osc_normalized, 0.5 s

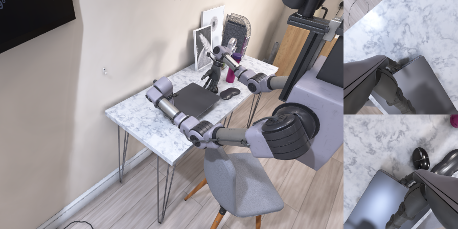R 615 -337 100, 6 88 -47, -3 -47 -88, 96, tips 15 -12 123, 26 107 124, 5 110 124, -16 107 122, -40 102 103. L 619 -41 95, 5 -88 -47, 3 -47 88, 96, tips 15 12 123, 26 -106 124, 5 -109 124, -16 -107 122, -40 -102 103. Base. Camera 17 763 871, 46 -61 -65, -75 -65 8

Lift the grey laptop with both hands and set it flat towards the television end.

[0.002, 0.000, -0.185, 0.000, 0.003, -0.008, -0.88, 0.000, 0.000, 0.000, 0.000, 0.006, -0.006, 0.000, 0.000, 0.000, 0.000, 0.000, 0.000, 0.000, 0.000, 0.000, 0.003, -0.004, -0.184, 0.000, 0.000, 0.000, -0.88, 0.000, 0.000, 0.000, 0.001, -0.009, -0.002, 0.000, 0.000, 0.000, 0.000, 0.000, 0.000, 0.000, 0.000, 0.000, 0.000, 0.000, 0.000]
